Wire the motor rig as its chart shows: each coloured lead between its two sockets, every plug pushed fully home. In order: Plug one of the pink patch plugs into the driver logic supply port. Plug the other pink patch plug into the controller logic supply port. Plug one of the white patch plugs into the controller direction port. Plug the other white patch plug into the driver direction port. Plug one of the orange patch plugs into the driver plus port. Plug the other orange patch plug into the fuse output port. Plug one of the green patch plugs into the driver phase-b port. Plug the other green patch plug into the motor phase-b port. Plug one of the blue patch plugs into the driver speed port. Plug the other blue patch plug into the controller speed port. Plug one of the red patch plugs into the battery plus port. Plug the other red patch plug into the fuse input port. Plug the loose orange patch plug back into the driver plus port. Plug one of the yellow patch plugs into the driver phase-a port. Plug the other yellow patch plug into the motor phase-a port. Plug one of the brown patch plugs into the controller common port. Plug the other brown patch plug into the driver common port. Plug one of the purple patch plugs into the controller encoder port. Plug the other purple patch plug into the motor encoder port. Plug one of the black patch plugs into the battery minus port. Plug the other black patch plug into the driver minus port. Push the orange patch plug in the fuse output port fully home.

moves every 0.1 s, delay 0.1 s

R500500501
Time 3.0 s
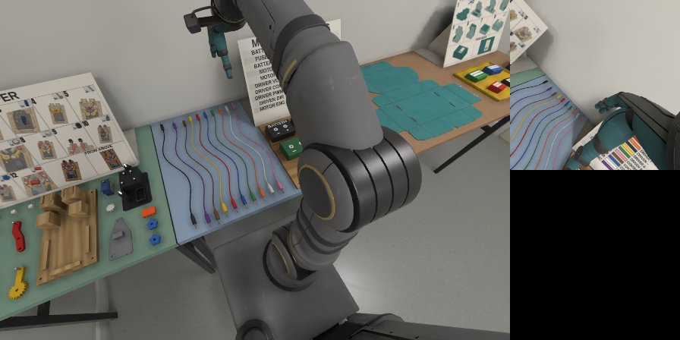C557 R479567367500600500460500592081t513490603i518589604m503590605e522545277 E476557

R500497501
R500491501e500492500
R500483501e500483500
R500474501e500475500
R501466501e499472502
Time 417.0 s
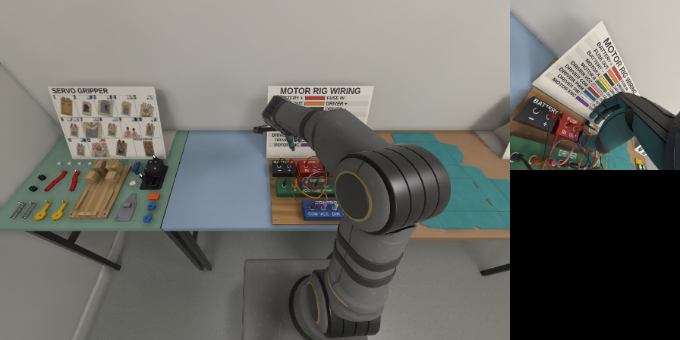C552 R540618375522597490543500590031t513518604i518561605m504561605e539545283 E500552

R558513522502508506500
R556518522502506504500
R549528519
R542537516e508512524
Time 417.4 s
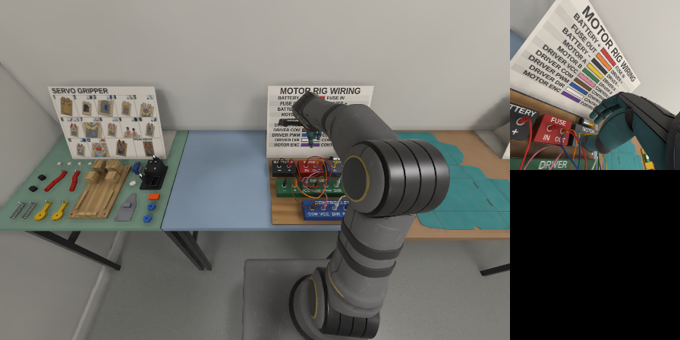C552 R555622381516598490549501587031t513517604i518561605m504562605e542547287 E500552

R529546511e504513525
R517550506e500514524
R508544503e498512520
R503535501
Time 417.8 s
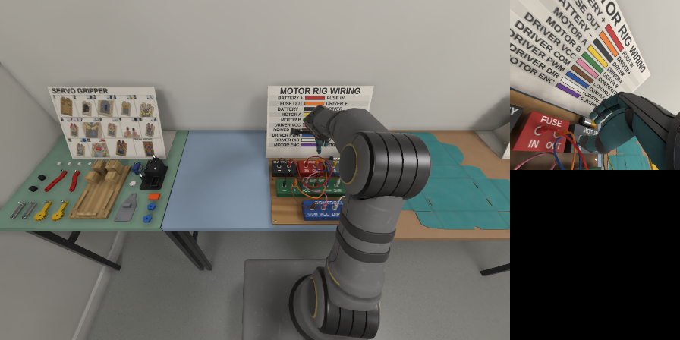C552 R564636384515598491550501587032t513517604i518561605m504562605e544551295 E500552

R501521500
hold
hold
hold
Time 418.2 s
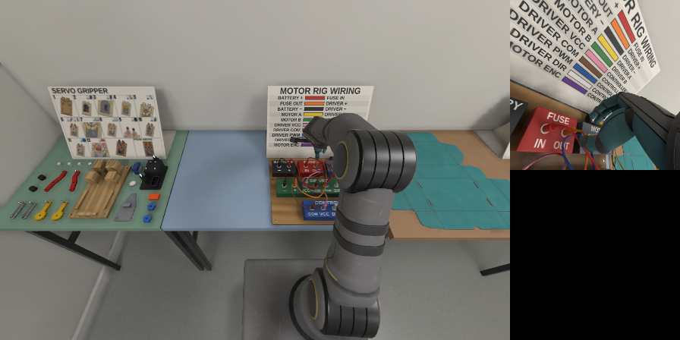C552 R564643385515598491550500587031t512517604i518561605m504562605e544553299 E500552

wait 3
R500506501
R499513501
R499521501t501499501
R499525500
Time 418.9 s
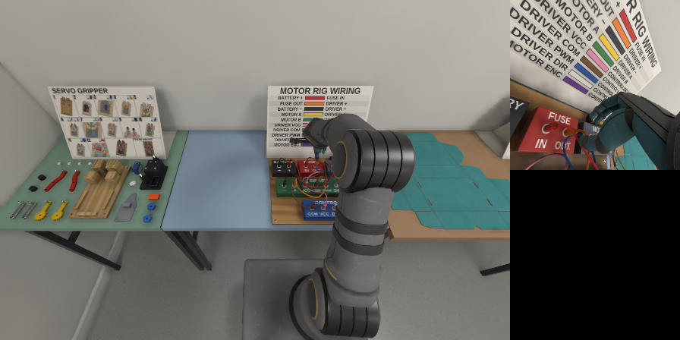C552 R564645385515598491550500587032t512517604i518561605m504562605e543554300 E500552

R500525500
R500522500
R501518500
R501514500
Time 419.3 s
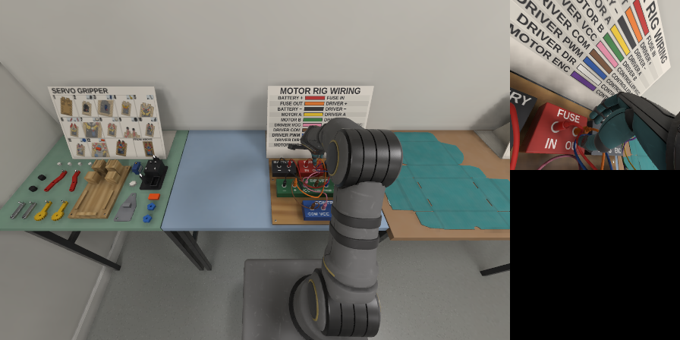C552 R563652385515598491550500587032t513517605i518561605m504562605e543557303 E500552

Rt500500499
hold
Rt500500499
hold
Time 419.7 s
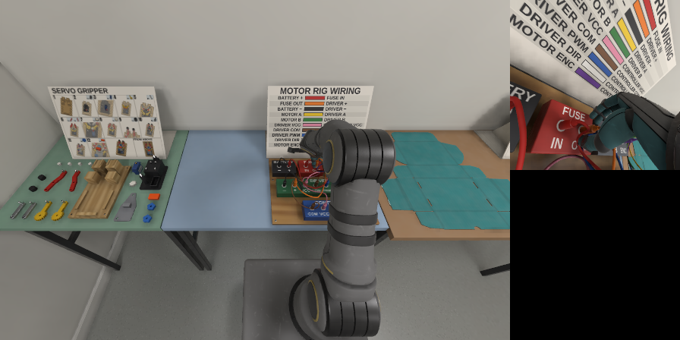C552 R564655385515598491550500587032t513517604i518561605m504562605e542558305 E500552

Rt499500500
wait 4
R500501500
hold
Rt500500501
hold
hold
hold
